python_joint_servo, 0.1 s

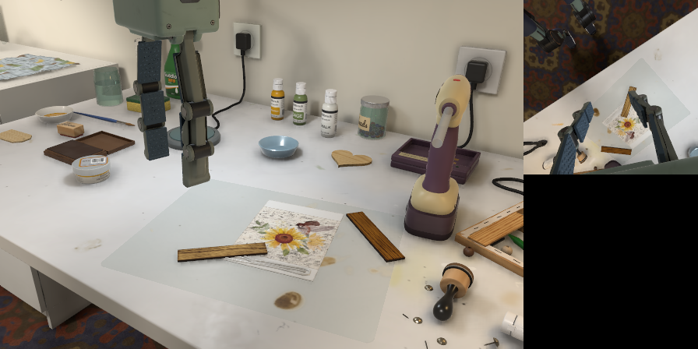R joints -7 30 4 108 -3 43 29, 489 85 185, -1 0 -100, 29 96 0, 71. Torso joints 387. Camera 174 -247 374, 74 52 -43, 58 -82 0
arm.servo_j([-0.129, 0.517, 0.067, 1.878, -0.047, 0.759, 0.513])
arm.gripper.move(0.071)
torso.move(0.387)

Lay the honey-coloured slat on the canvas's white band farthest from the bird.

arm.servo_j([-0.173, 0.636, 0.026, 1.806, -0.018, 0.699, 0.656])
arm.gripper.move(0.037)
